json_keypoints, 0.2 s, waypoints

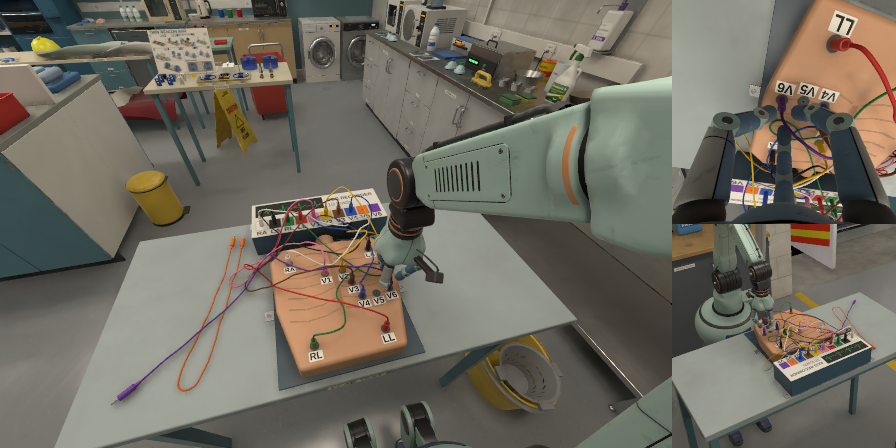R 325 7 114, 0 1 -100, 25 97 0, 20, tips 0 -18 147, 16 9 146, -15 9 147. Base. Head -13 46. Camera 57 192 587, 68 -16 -72, -22 -97 0
{"arm": {"points": [325.1, 6.0, 234.2, 319.7, -12.8, 114.1, 329.9, 26.0, 114.3], "thumb": [0.0, -17.9, 146.5], "index": [15.8, 9.1, 146.2], "middle": [-15.5, 9.3, 147.1]}, "base": [0.0, 0.0, 0.000], "head": [-0.225, 0.799]}

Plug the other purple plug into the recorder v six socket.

{"arm": {"points": [324.2, 29.4, 257.4, 317.4, 9.4, 137.6, 329.0, 47.8, 137.2], "thumb": [0.0, -17.8, 146.5], "index": [16.1, 9.2, 146.4], "middle": [-16.2, 9.8, 146.4]}, "head": [-0.223, 0.799]}
